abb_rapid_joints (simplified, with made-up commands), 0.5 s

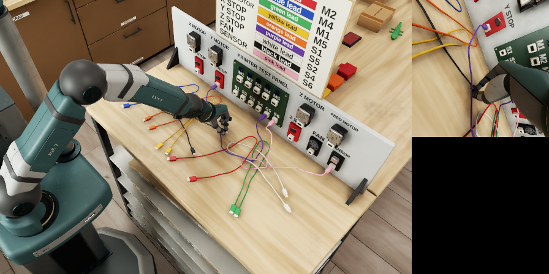R joints -81 39 98 0 -31, 165 631 15, 33 10 -94, -27 96 1, 0, tips 15 37 124, 16 59 126, 6 44 70. Torso joints 610. Base. Camera 715 27 1009, -45 42 -78, 69 72 -1
MoveAbsJ [-81.0,39.5,98.4,0.0,-31.4], v10, fine, tool0;
g_MoveTo 0.0;
Set_thumb [14.7,37.2,124.2];
Set_index [15.5,59.2,126.0];
Set_middle [6.4,43.8,70.3];
Set_torso [610.5];
Set_base [0.0,0.0,0.0];

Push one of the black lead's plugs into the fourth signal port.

MoveAbsJ [-80.9,38.0,98.1,3.2,-31.4], v30, fine, tool0;
Set_thumb [15.8,47.7,121.4];
Set_index [17.3,47.2,122.0];
Set_middle [6.5,43.9,65.6];
Set_base [0.1,0.0,0.0];
